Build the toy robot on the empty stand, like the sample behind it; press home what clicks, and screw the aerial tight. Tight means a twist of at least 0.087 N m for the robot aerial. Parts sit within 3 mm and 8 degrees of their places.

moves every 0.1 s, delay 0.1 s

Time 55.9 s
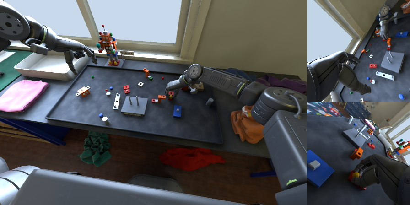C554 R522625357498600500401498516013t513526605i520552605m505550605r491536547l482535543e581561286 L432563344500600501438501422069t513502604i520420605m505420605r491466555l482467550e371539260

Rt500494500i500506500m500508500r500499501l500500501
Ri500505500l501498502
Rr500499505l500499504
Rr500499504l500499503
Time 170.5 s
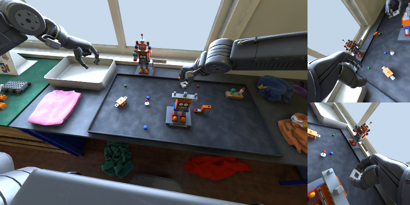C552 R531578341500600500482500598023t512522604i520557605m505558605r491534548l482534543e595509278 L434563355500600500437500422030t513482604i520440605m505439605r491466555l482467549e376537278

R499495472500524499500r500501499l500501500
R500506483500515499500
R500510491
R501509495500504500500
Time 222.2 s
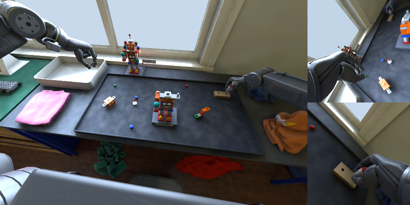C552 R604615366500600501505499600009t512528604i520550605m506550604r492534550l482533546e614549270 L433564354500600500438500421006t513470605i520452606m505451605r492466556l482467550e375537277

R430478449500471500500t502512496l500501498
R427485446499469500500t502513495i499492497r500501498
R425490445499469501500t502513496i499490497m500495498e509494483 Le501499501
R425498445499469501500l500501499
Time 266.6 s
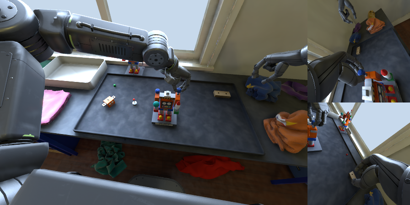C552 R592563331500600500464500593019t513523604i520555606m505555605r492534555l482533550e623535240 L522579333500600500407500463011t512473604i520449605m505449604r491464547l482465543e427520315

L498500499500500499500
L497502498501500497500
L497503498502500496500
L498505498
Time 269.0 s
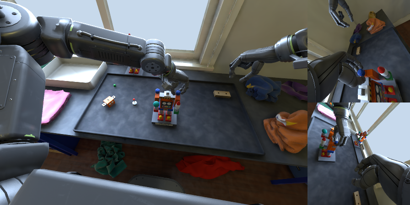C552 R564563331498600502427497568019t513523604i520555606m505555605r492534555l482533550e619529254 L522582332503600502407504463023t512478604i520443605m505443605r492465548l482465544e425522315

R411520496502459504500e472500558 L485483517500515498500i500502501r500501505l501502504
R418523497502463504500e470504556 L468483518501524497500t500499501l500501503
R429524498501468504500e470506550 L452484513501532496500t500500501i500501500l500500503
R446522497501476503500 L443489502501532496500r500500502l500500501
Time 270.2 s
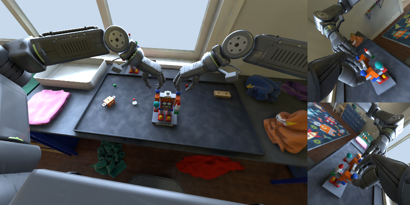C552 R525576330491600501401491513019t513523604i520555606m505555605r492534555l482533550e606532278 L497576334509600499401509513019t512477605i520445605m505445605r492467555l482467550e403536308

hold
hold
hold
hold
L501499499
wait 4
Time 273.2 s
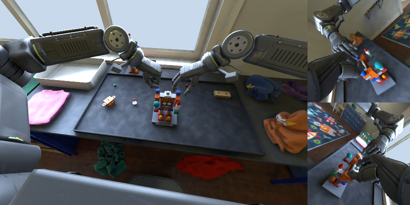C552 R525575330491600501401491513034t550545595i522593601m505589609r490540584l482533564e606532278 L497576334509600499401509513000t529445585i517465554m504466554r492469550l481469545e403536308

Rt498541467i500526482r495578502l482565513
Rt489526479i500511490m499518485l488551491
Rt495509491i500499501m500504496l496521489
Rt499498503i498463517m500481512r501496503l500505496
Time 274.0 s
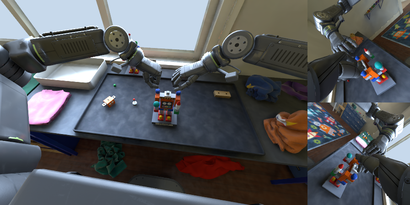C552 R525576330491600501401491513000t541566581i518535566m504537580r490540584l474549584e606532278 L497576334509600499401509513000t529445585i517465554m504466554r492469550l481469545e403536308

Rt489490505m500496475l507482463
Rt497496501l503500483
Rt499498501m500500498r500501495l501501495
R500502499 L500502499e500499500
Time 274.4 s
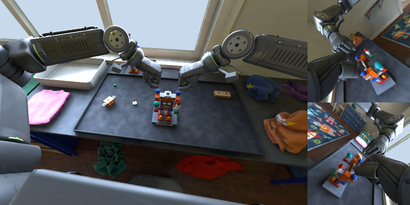C552 R525575330491600501401491513000t530556586i517535554m504534555r492530552l482531547e606532278 L497576334509600499401509513000t529445585i517465554m504466554r492469550l481469545e403536308

R500507499t499499500m500500499r500501497l500500499 L500507498e502499501
R501514499 L500515498
R501523499 L500523498
R501526499 L500527498
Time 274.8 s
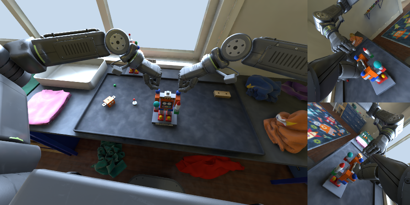C552 R526579330491600501401491513000t529555586i517535554m504534554r492531549l482531546e606534278 L497579334509600499401509513000t529445585i517465554m504466554r492469550l481469545e403537309

R501525498 L500524499
R500519498 L500518499
R500512499 L500512499
R500507499 L500507499
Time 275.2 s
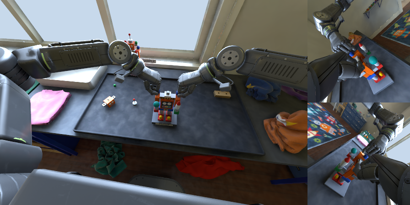C552 R526586330491600501401491513000t529555586i517535554m504534554r492531549l482531546e607537278 L497586333509600499401509513000t529445585i517465554m504466554r492469550l481469545e403540309

hold
hold
hold
R500502500 L500503500
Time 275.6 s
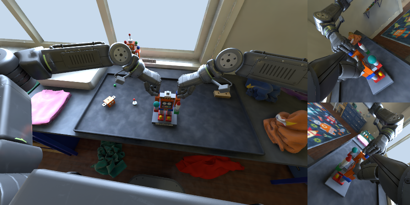C552 R526586330491600501401491513000t529555586i517535554m504533554r492531549l482531546e607538279 L497586334509600499401509513000t529445585i517465554m504466554r492469550l481469545e403540309

R500503500
R500504500 L500504500
R501505500m500501500 L500505500
hold
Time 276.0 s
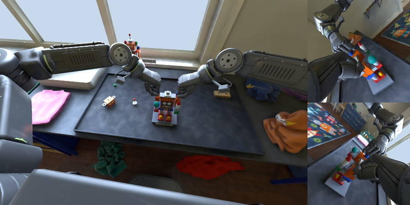C552 R526587330491600502401491513000t529555586i517535554m504534554r492531549l482531546e607538279 L497587334509600499401509513000t529445585i517465554m504466554r492469550l481469545e403541310

R501506500 L499506500
hold
hold
R501507500 L500507501
R501508500 L500508501
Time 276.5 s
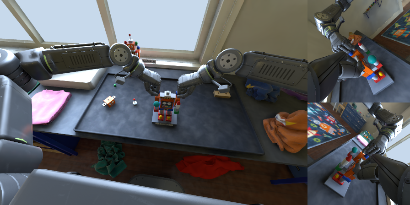C552 R526587331491600502401490513000t529555586i517535554m504534553r492531549l482531546e607538279 L497587334510600500401510513000t529445585i517465554m504466554r492469550l481469545e403541310

R501510500 L500509501
R501511501 L499510501m501500500
Rm501500500 L499511501
R501512501
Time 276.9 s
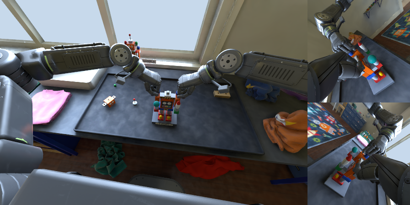C552 R526587331490599503401490513000t529555586i517535554m504534553r492531549l482531546e607539280 L498587335510599500401510513000t529445585i517465554m505466554r492469550l481469545e403541310

hold
Rm500500501
Lm499499500
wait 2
R501508501 L499509501
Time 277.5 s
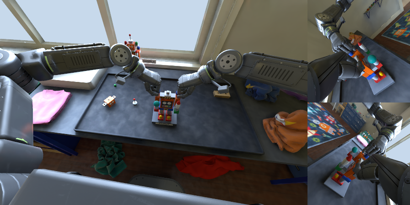C552 R526587332490599503401489513000t529555586i517535554m505534553r492531549l482531546e607539280 L498587335511599500401510513000t529445585i517465554m504466553r492469550l481469545e403542311

R500505500m499500501e498497502 L499506500
R500502499e498494501 L499503500
R500499499 L499500499
R501492498 L498493499
R504484498 L495485499e499489498
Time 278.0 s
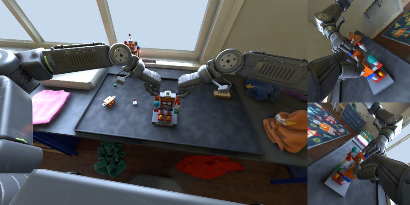C552 R526586331491600502401491513000t529555586i517535554m504533554r492531549l482531546e607537279 L497586334510600499401510513000t529445585i517465554m504466554r492469550l481469545e403541310

R515473496 L484474500m501501500
R527466494 L472466500m500501500
R531468493 L468468501
R528474494m501500499 L471474502
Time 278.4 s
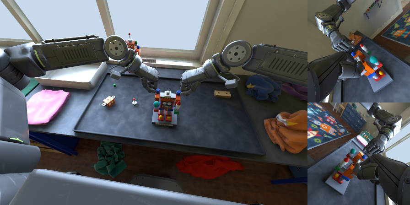C552 R531579329491600501401491513000t529555586i517535554m504534554r492531549l482531546e610534274 L492579334509600499401509513000t529445585i517465554m505466554r492469550l481469545e398537305

R519484497 L481484502
hold
hold
hold
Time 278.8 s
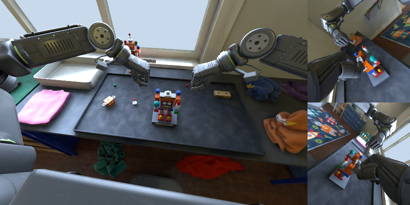C552 R537574328491600501401491513000t529555586i517535554m505534553r492531549l482531546e612534271 L486574335509600499401509513000t529445586i517465554m504466554r492469550l481469545e396537303

R500499499
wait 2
Lt499505505i499505509m500501503
Lt497520516i500500533m500500519r500499501l500500501
Lt490546521i502476550m500478545r500499503l501500502
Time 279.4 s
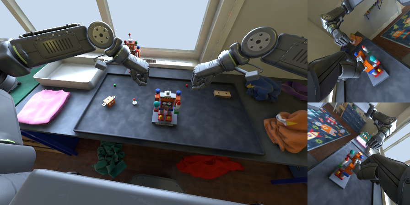C552 R537573328491600501401491513000t529555586i517535554m505534553r492531549l482531546e612534271 L486574335509600499401509513000t529448588i517468558m504467555r492469550l481469545e396537303

Lt487553513i505443541m501450547r500499504l501499503
Lt486544503i503446520m501451531r500499504l501499503
Lt491526497i501469502m501467509l500500501
Lt495513497i499491499m500483500l500500501
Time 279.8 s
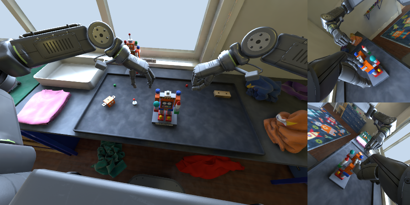C552 R537574328491600501401491513000t529555586i517535554m505534553r492531549l482531546e612534271 L486574335509600499401509513069t516502606i520418606m505423606r492467554l482468549e396537303

Li500496499m500490499r500499501
Li500497499
Ll500499501
R501499499 L499499499t500498501i500502500m500503500
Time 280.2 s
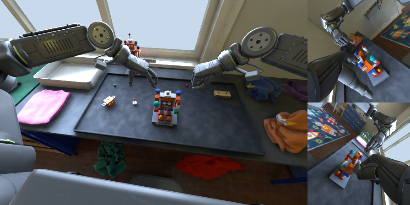C552 R537574328491600501401491513000t529555586i517535554m505534553r492531549l482531546e612534271 L486574335509600499401509513080t513510603i520413605m505411605r492467555l482468549e396537303

R505494499500503500500 L496497500500496500500t500492501i500508500m500509500
R512488499500507499500 L492496502500489500500t500489501i500511500m500513500
R528482500500516499500e512492478 L483500505500477501500t500488501m500513500
R546477501500526498500e518490465 L474506507500464501500i500508499m500511500
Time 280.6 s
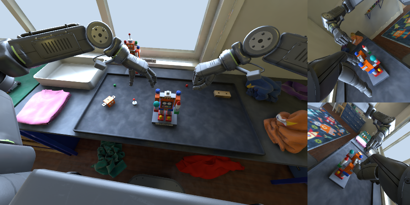C552 R539572328492600501402492517000t529555586i517535554m505534553r492531549l482531546e613533268 L485573336509600499401509507069t513503604i520423606m505421605r492466555l482467550e393536301

R565476502499536497500e522493454 L466515510500453502500i500505500m500505500
R579476502498544497500e523498447 L461521512499446502500t500497498i500504500m500503500
R588479503498549497500e520503448 L459526513499442501500t500501500i500503500m500503500
R591483504497550497500e516505453 L458529515499440501500t501485500i500510500m500510499r500500499l501500499
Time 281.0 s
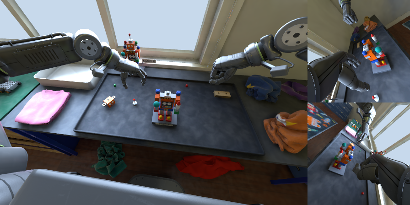C552 R558565329495600503414494552000t529555586i517535554m505534553r492531549l482531546e620532253 L474579340505600502409506460054t513495605i520429605m505429605r492466555l482467550e385536292

R585489504497547497500e512507461 L457531515499439501500t500497500i501500500m501500500r500500501l501500500
R574495503497542497500e508506471 L456533516499439501500t500490499i500504500m500504500r499500500
R557501502498532497500 L456534516499438501500t499504499i500495500m500495501r500500501
R540505501499523498500 L456536517499438501500
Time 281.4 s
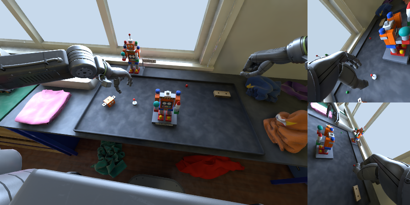C552 R584562331498600501449498586000t529555586i517535554m505534553r492531549l482531546e623534242 L461588345502600503451504413041t513487605i520433605m505433605r492466555l483467550e381538288

R524505501499514498500 L456538516499438501500
R513504500 L456539517499438501500e514509520
R506502500500504499500 L455542516498438501500e521501526
L456543516498439501500e526493530
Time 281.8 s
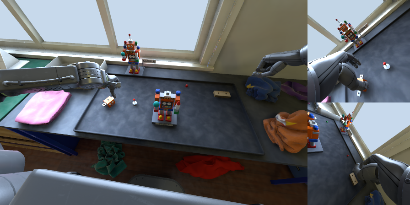C552 R592563331500600500463500593000t529555586i517535554m505534553r492531549l482531546e624535240 L448600350501600502514501401049t512492604i520430605m505430606r492466556l483467550e384541293

L459541514499444501500e528488530
R500500499500500500500 L464538512499452502500e528489528
L472532509499463502500e524495523
L481526506499474501500e518499517
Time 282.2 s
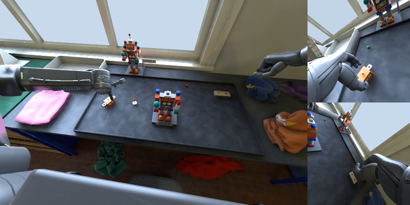C552 R592564331500600500464500593000t529555586i517535554m505534553r492531549l482531546e624535240 L436613354501600500566500425049t512492604i520429605m505430606r492466556l483467550e392538300

L488518503500484501500
L493511501
hold
hold
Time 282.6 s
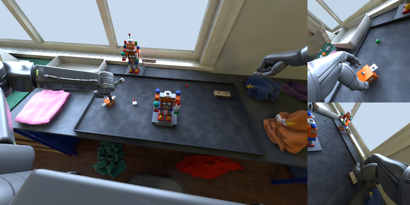C552 R592563331500600500464500593000t529555586i517535554m505534553r492531549l482531546e624535240 L432619356500600500578500438049t512492604i520429605m505430606r492466556l483467550e395539303

hold
hold
L500505499500499500500
L500510499
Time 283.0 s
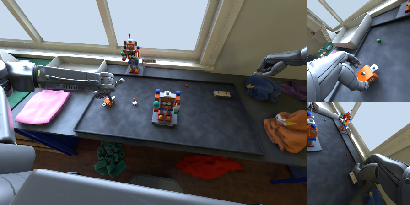C552 R592563331500600500464500593000t529555586i517535554m505534553r492531549l482531546e624535240 L432619356500600500579500438049t512492604i520429605m505430606r492466556l483467550e395539303

L500515499
L500516500t500496500i500503500m500503500
L500512500t500490500i500508500m500509500
L500507499t500488500i500512500m500512500
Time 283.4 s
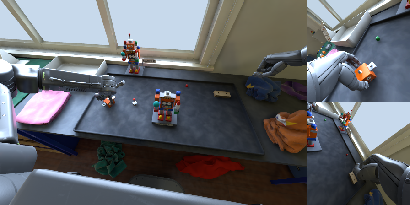C552 R592564331500600500464500593000t529555586i517535554m505534553r492531549l482531546e624535240 L432624356500600500579500439043t512488604i520432605m505433606r492466556l483467550e396542304

L500502499500500499500t500497500i500501500m500501499
Lt501493499i500502500m500502499r500500499l500500499
Lt501485497i499504499m500505498r500500497l500500498
L500499499t502483496i499508498m500508497
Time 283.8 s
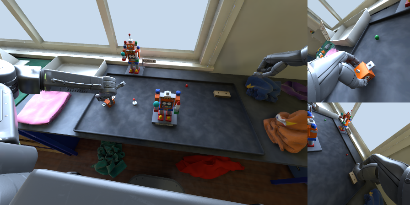C552 R592563331500600500464500593000t529555586i517535554m505534553r492531549l482531546e624535240 L432624356500600500579500439034t513483604i520436605m505436605r492466555l482467549e396542305

L500492500t501485497m500508498l501500498
L503483500500501500500t501483496i499510498m500510497r500500498l501500498
L513468500500505500500m500510498r500500498e503481500
L525454500500509500500r500500498l500500498e510469503
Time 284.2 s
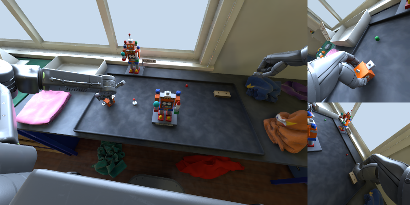C552 R592563331500600500464500593000t529555586i517535554m505534553r492531549l482531546e624535240 L433620356501600500578499438033t513483604i520437605m506437605r492467552l483467547e396540304

L540444500500514500500e518459506
L552438500500518500500r500500498l500500498e529448508
L561438498500521500500e537441507
L566439496500523500500e539445505
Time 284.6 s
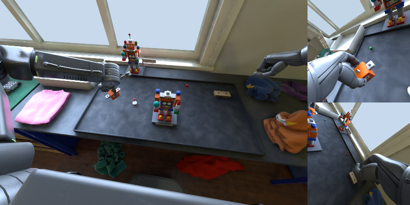C552 R592563331500600500464500593000t529555586i517535554m505534553r492531549l482531546e624535240 L447603356500600500567500426033t513483604i520437605m506437605r492467550l483467545e403526306

L568442492500524500500r499499498l500499499e541446501
L570444488500525500500e540453498
L571446484500526500500e538459497
L572449481500527499500e536468497
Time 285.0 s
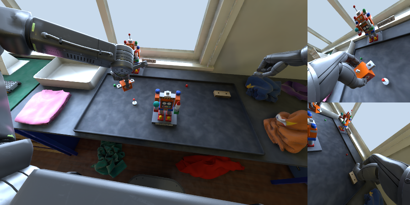C552 R592563331500600500464500593000t529555586i517535554m505534553r492531549l482531546e624535240 L469585353500600500545500411033t513483604i520437605m506437605r492466548l482466544e415510306

L572452476500527499500r500499499l500499499e534472496
L573456472500528499500e538469492
L574461467500529499500e540471491
L573468464500529499500e540476493
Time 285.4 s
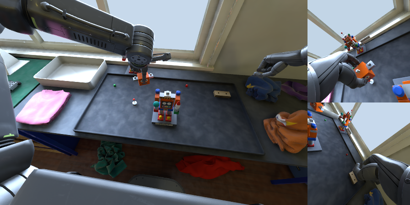C552 R592564331500600500464500593000t529555586i517535554m505534553r492531549l482531546e624535240 L491572346500600500518500402033t513483604i520437605m506437605r492465547l482465543e426500303

L564483465500526499500e536487498
L552499469500521499500
L535511477499515499500
L521517485499509499500
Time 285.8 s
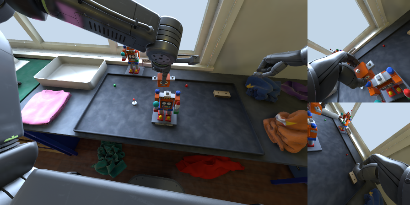C552 R592564331500600500464500593000t529555586i517535554m505534553r492531549l482531546e623535240 L509569336499600500493500400033t513483604i520437605m506437605r492465547l482465543e436497303

L510515492
L504510496
L501505498
hold
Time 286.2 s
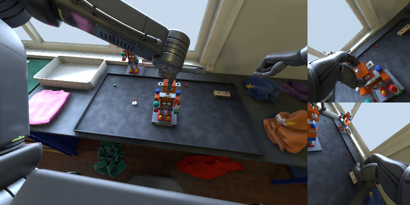C552 R592564331500600500464500593000t529555586i517535554m505534553r492531549l482531546e624535240 L512573334500600499490499401033t513483604i520437605m506437605r492465547l482465543e439499305

Lt500482496i500508499m499509498r500499500
hold
hold
hold
